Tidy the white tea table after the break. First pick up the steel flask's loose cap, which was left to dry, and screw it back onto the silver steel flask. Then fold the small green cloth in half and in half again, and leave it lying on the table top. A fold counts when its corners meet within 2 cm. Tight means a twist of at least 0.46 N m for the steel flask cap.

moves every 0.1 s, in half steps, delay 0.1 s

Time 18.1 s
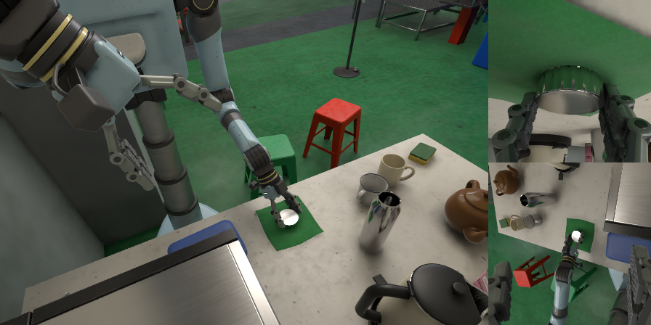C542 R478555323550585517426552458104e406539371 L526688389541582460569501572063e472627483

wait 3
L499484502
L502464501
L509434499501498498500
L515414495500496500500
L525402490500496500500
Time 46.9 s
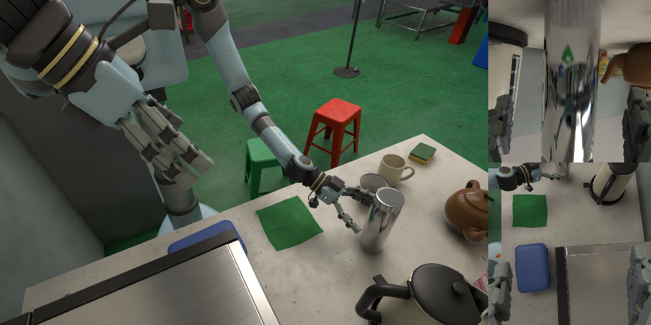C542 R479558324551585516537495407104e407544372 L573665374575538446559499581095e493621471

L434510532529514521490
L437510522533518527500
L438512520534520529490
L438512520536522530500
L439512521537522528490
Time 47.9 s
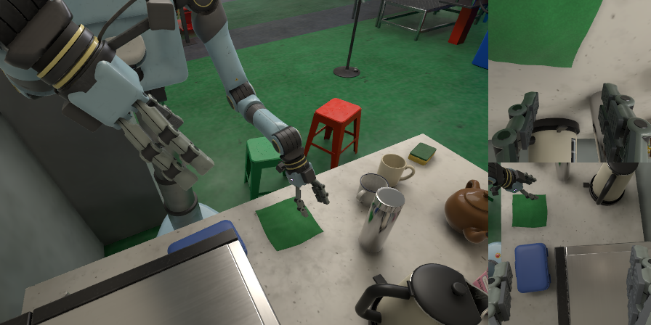C542 R479558324551585516537495407104e407544372 L541671386529590468584492554056e492622477

L440508525537518528491
L443506524537518528500
L445506523535516527497
L455506518528514523500
L468502512520510516500
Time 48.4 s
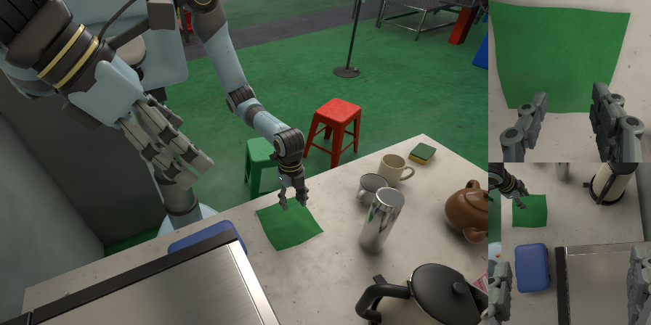C542 R479558324551585516537495407104e407544372 L527673392504600494592499539045e491621468

L482500508512506508500
hold
hold
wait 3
L500500500
L502502501
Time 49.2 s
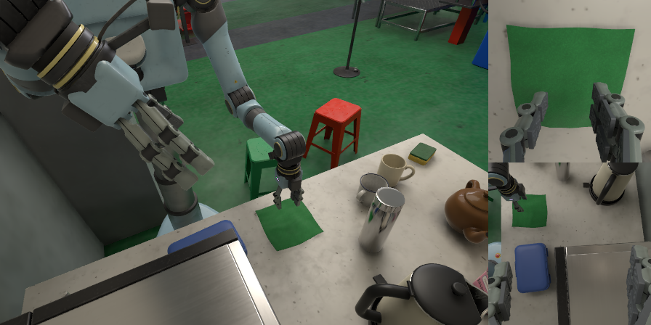C542 R479558324551585516537495407104e407544372 L525673393500600499593500536045e491621465

hold
hold
hold
L497510497502500501500
L497524490
L495540483
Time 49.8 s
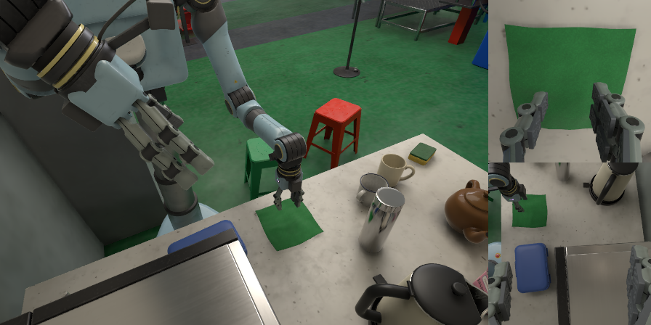C542 R479557324551585516537495407104e407544372 L524676392500600500593500536045e491620464

L496548482
L495548485
L497538490500500500500
L499530496
L500524500
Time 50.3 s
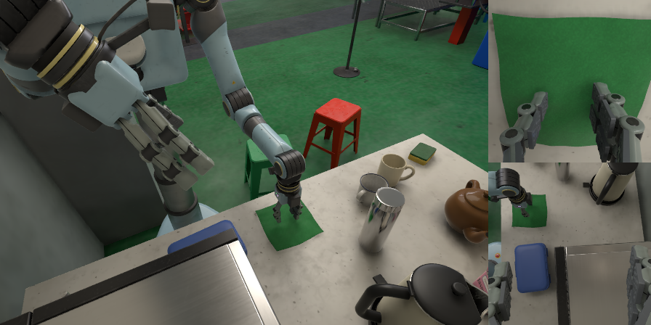C542 R479558324551585516537495407104e407544372 L524687389499600501593500536045e489619459

L499514502
hold
hold
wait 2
L500500500
L498504499
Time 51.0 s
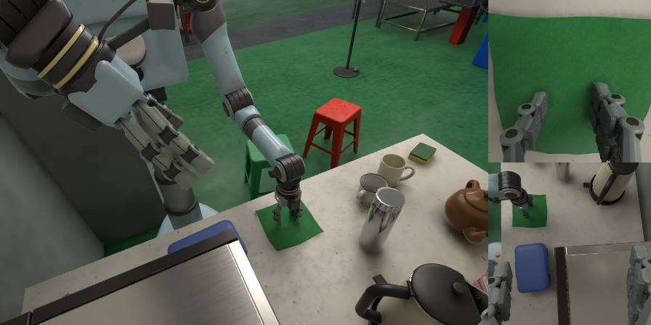C542 R479558324551585516537495407104e407544372 L524689389499600500593500536045e489619459

L498504499
L499506502
L500506500
L500506500
L500502500
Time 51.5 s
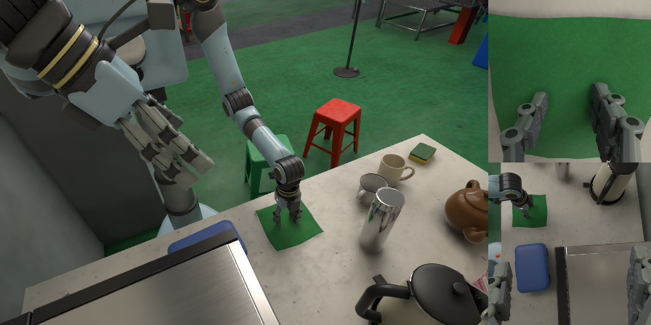C542 R479557324551585516537495407104e407544372 L524691389499600500593500536045e489619459

hold
hold
hold
L499502502
L500504500
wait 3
L499506502500500500490
L499504502500500500490
L499504502500500500490
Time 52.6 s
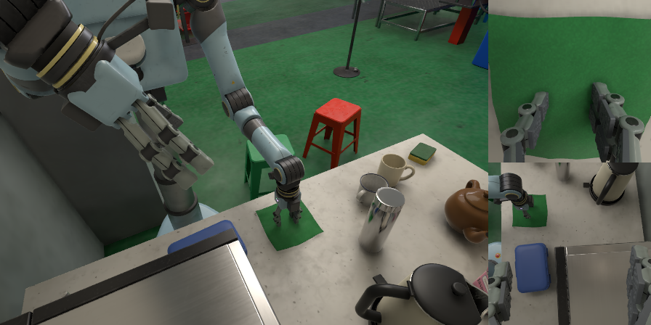C542 R479557324551585516537495407104e407544372 L524691389500600500593500536036e489619459

L499506502500500500490
L499506502500500500490
L497504501
L497504501499500502497
hold
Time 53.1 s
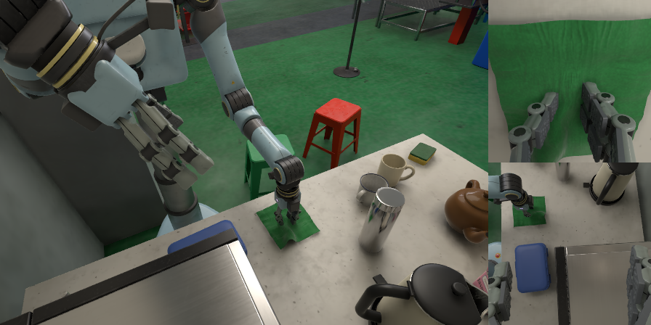C542 R479557324551585516537495407104e407544372 L524691389500600500593500536022e489619459

L499506502
hold
L499504502
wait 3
L501504496500500500496
L505506487
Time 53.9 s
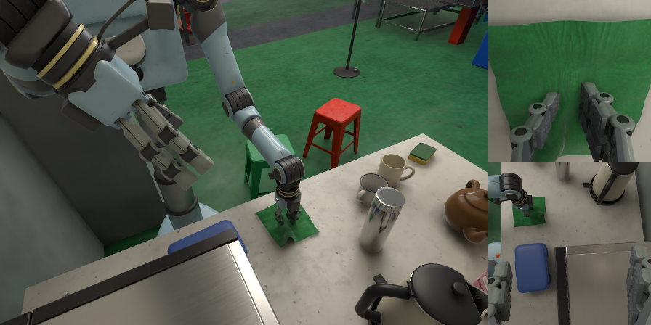C542 R479557324551585516537495407104e407544372 L524691389500600500593500536020e489619458

L507506479500500500493
L509504476
L507504479
L504504489
L501504496
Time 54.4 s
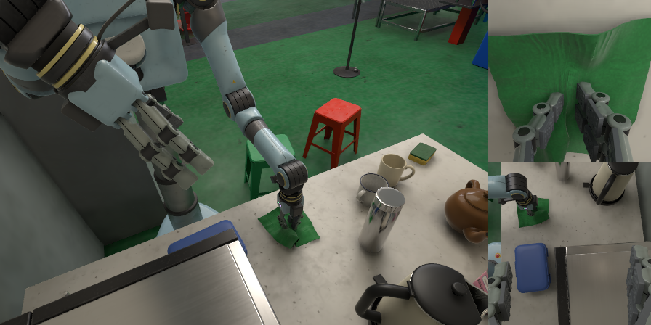C542 R479558324551585516537495407104e407544372 L526691384500600501593500536014e491616453

hold
hold
hold
L499504502500500500533
hold
hold
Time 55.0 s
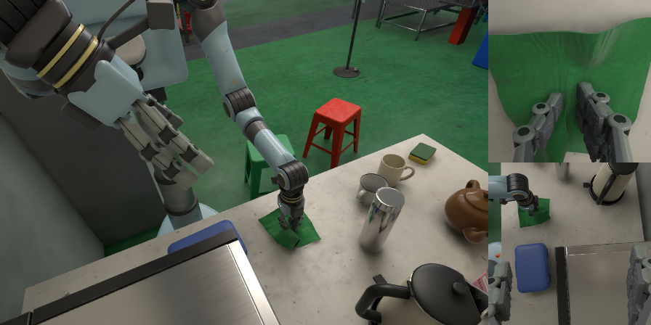C542 R479557324551585516537495407104e407544372 L526691384500600500593500536022e491616453

L501504503
hold
hold
L501504503
hold
L501506503
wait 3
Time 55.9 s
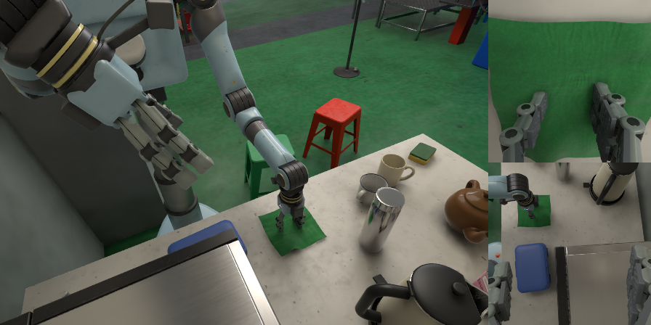C542 R479557324551585516537495407104e407544372 L526691384500600500593500536046e491616453

L501504503
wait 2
L501490503
L501478504500500500497
L497478514500494500500
L493488521500488500500
L491506518
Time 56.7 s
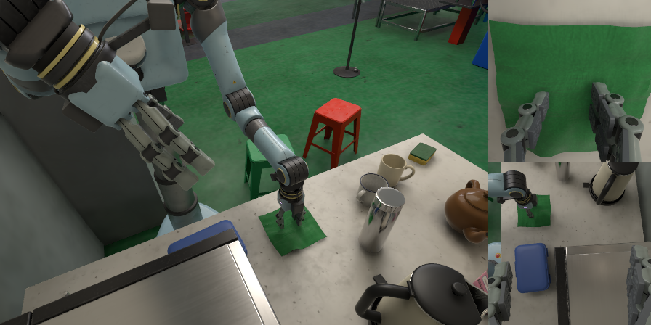C542 R479558324551585516537495407104e407544372 L525688386500600500592500540044e490618456

L495518509500496500500
L497518503499498502500
hold
hold
hold
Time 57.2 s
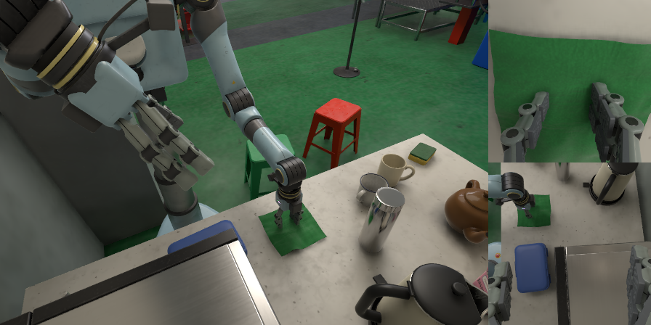C542 R479558324551585516537495407104e407544372 L524690387499600500591501542044e490618457

hold
hold
L500502500
L500506500
L500506500
L499508502
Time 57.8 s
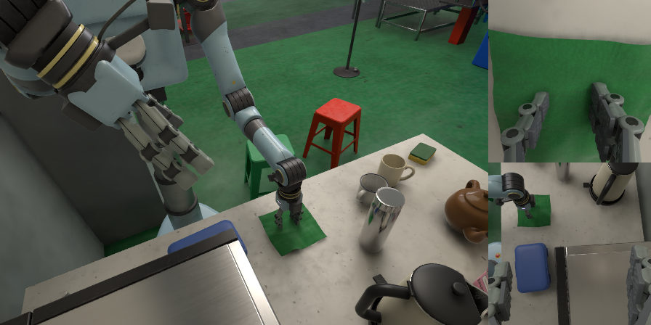C542 R479557324551585516537495407104e407544372 L524691387500600500591500542044e490618457

hold
L499506502500500500500
hold
hold
hold
L499506502500500500490
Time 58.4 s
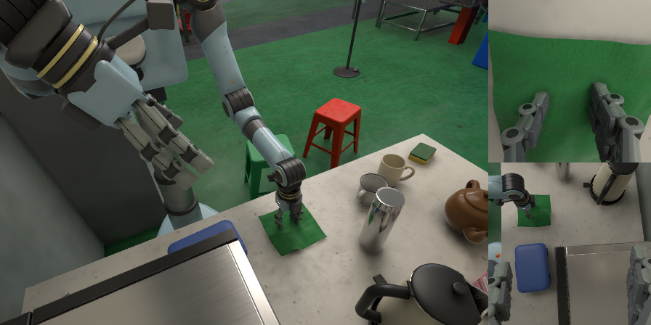C542 R479557324551585516537495407104e407544372 L524691387500600500591500542043e490618457

L499508502500500500490
L499506502499500502490
L499508502499500502490
hold
L497506501
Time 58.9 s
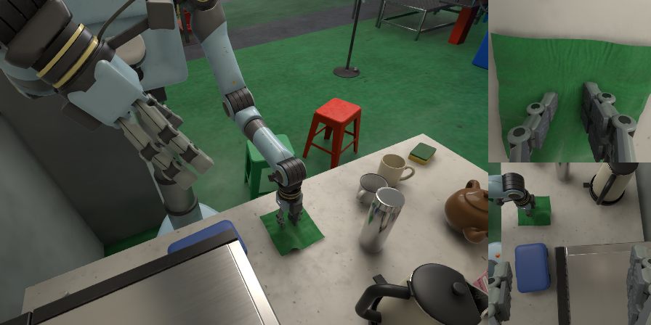C542 R479557324551585516537495407104e407544372 L525691387500600500591500542024e490618456

hold
hold
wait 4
L497506501500500500490
hold
hold
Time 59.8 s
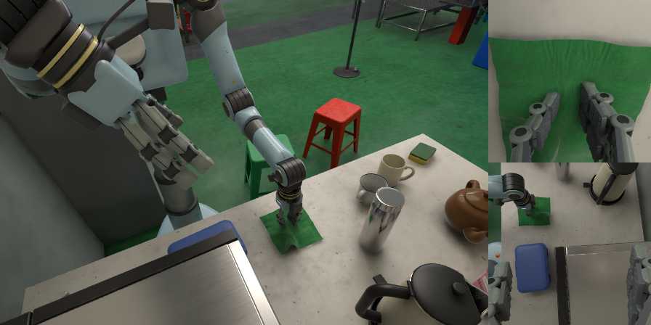C542 R479557324551585516537495407104e407544372 L525691387500600501591499542015e490618456

L497506501499500502497
hold
L499508502
hold
L499506502
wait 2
L497506501500500500538
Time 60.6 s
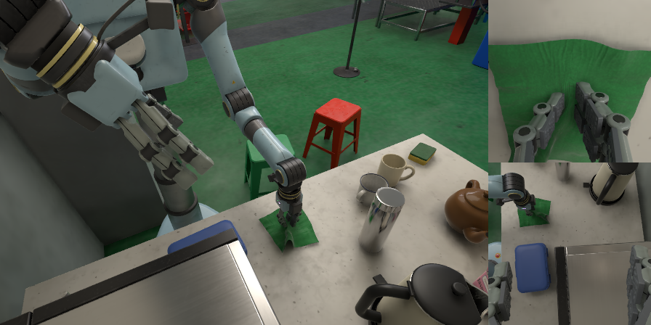C542 R479557324551585516537495407104e407544372 L525691387500600500591500542012e490618456

hold
hold
hold
L501504504
hold
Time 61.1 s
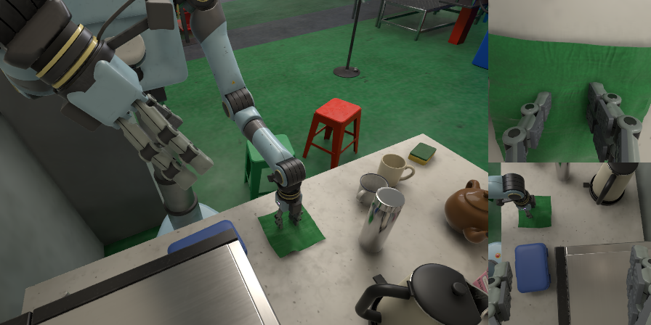C542 R479557324551585516537495407104e407544372 L524691387500600500591500542049e490618456

L501504503
hold
L501506503
hold
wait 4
L499490502
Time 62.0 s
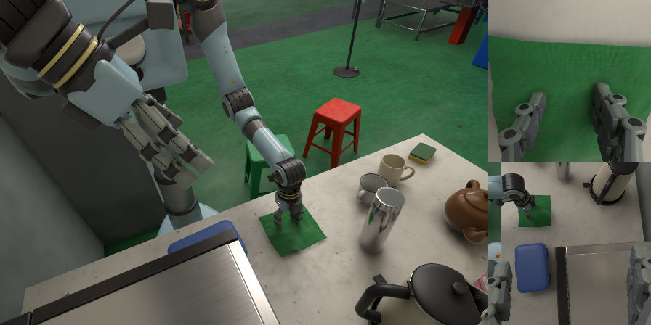C542 R479557324551585516537495407104e407544372 L524691387500600500591500542049e490618456

L501476503500502500500
L502464501498514499500
L502464501500528500500
L500474500500546500500
L503488497500560500497
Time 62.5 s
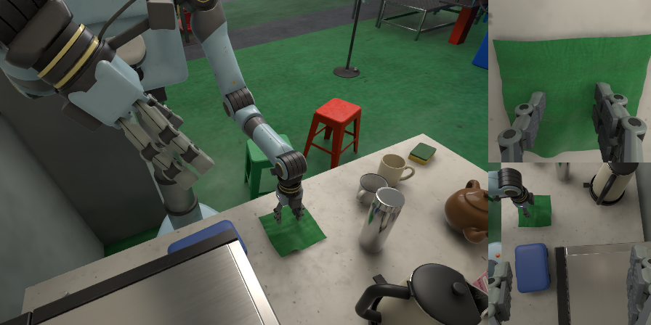C542 R479557324551585516537495407104e407544372 L525684387500600500597500524050e490619458

L505496498500566500500
L505496498500566500500
L504496499500566500500
L503496497500566500500
L505496498499566497500
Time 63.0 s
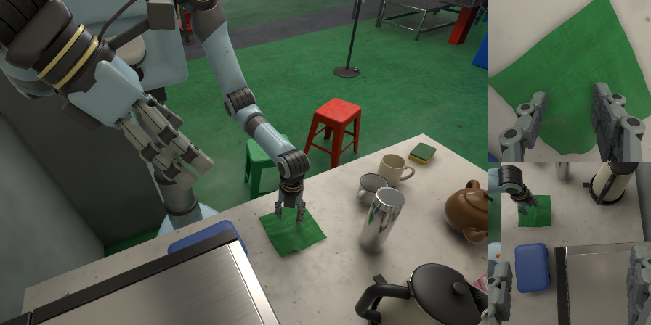C542 R479557324551585516537495407104e407544372 L526683386499600500594501466047e491618457

L505496498499568497500
L504496499500568500500
L503494497500566500497
L503494497500562500500
L503496499500558500497
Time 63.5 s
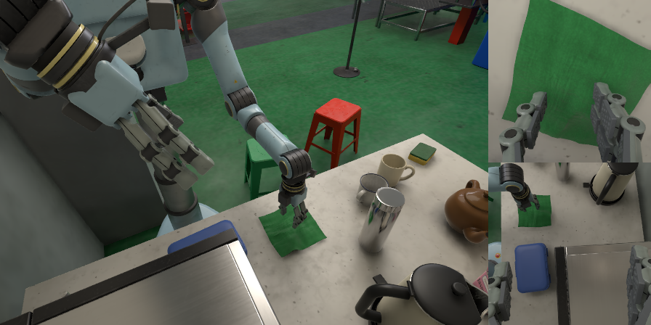C542 R479558324551585516537495407104e407544372 L527682386500600500559500419044e492617456

L503498499500544500500
L502498501498530499500
L502498501498516499500
hold
hold
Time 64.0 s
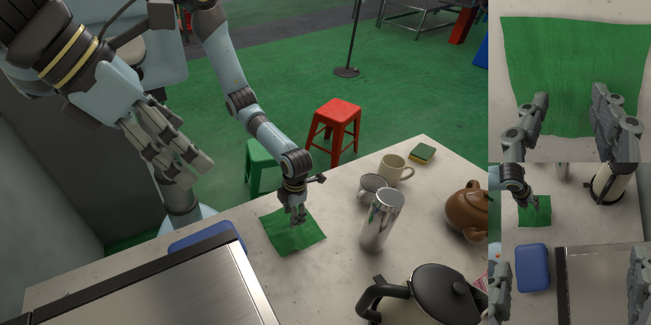C542 R479558324551585516537495407104e407544372 L528682385500600499537500407044e492617456

hold
L503508499501496498500
L505518498503494499500
L505526498503494499500
L503526499500496500500
L500524500
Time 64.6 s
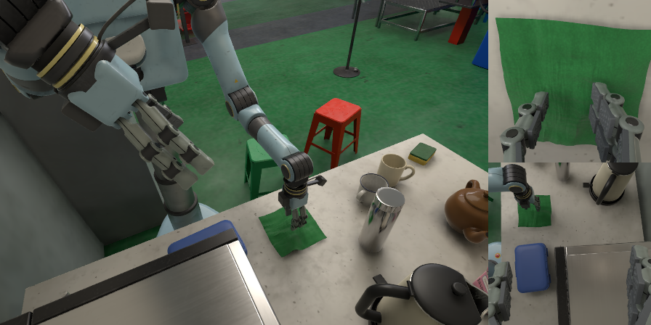C542 R479558324551585516537495407104e407544372 L529686385500600501541501409044e493616454

L500520500
L500512500
L500504500
hold
hold
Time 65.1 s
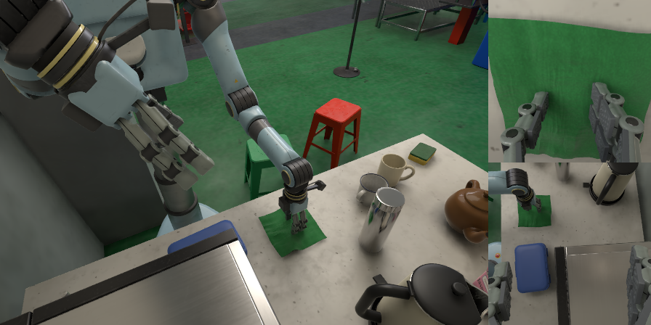C542 R479558324551585516537495407104e407544372 L529690385500600500541500409044e493616454

hold
L499502502
L500504500
L500506500
L500506500
L499506502
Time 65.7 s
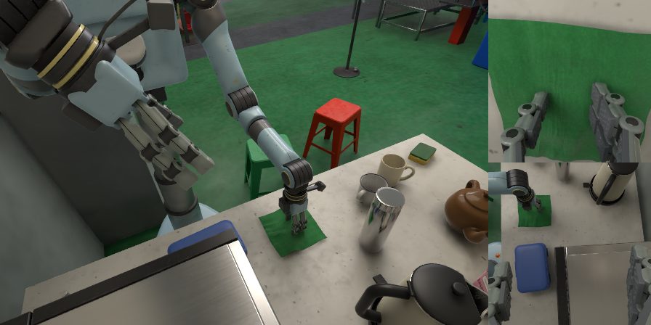C542 R479558324551585516537495407104e407544372 L529691385500600500541500409044e493616453

L499504502
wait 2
L499506502500498500490
L499504502500498500490
L499504502500500500490
L499506502500500500490
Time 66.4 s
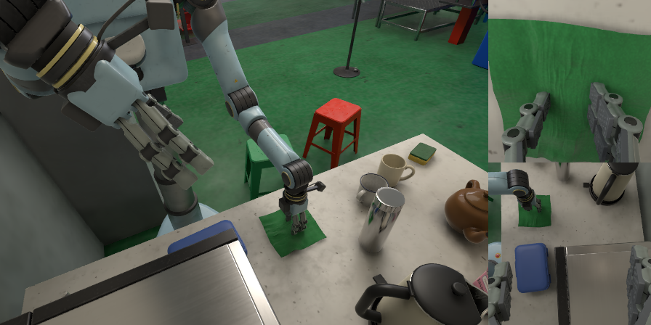C542 R479557324551585516537495407104e407544372 L529691385500600500542500409034e493616453

L499506502500500500490
hold
L499504502500500500497
hold
L499506502
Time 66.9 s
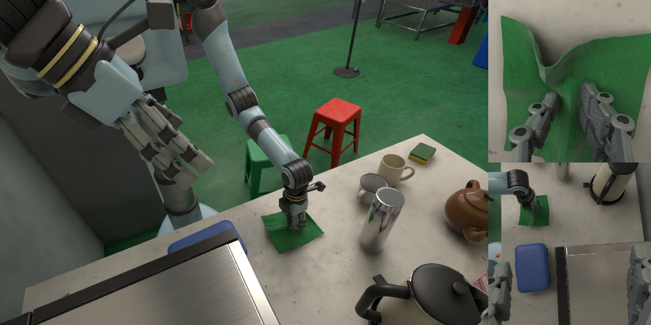C542 R479557324551585516537495407104e407544372 L529691385500600500542500409021e493616453

hold
hold
L499504502
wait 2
L499504502500500500496
L506504506
L516504510500500500490
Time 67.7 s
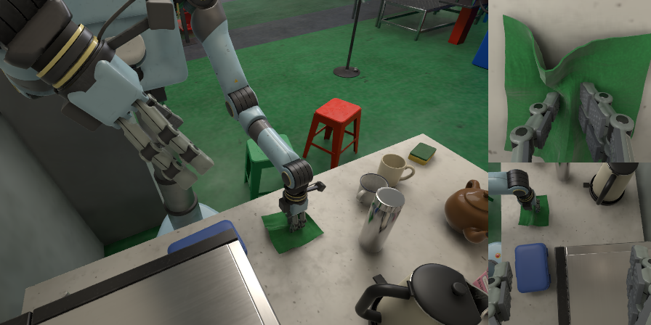C542 R479557324551585516537495407104e407544372 L529691385500600500542500409018e493616453

L525504513500500500495
L525504513
L517504510
hold
hold
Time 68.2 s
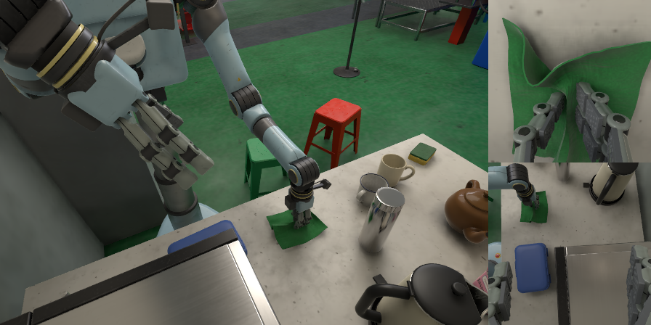C542 R479557324551585516537495407104e407544372 L534691387500600500542500409013e496615454

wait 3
L499504502501504498500
L499504502501514498500
L499504502500520500500
L501506503500524500500
L501506503500520500500
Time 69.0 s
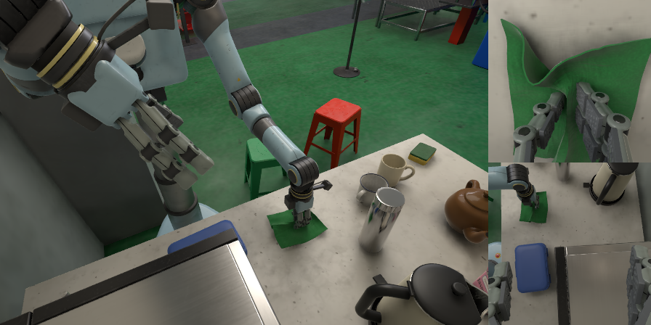C542 R479557324551585516537495407104e407544372 L534691387500600500532500405013e496615454

L499504502500512500500
hold
hold
hold
L499504504502500501494
L499504504502500501494
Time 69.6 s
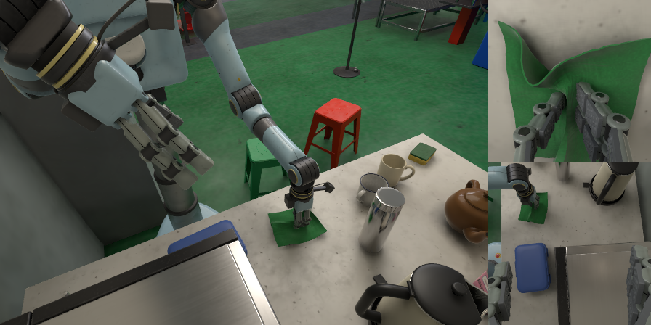C542 R479557324551585516537495407104e407544372 L534691387500600500525500403012e496615454

L499504502500500500494
hold
L499504502500500500495
hold
hold
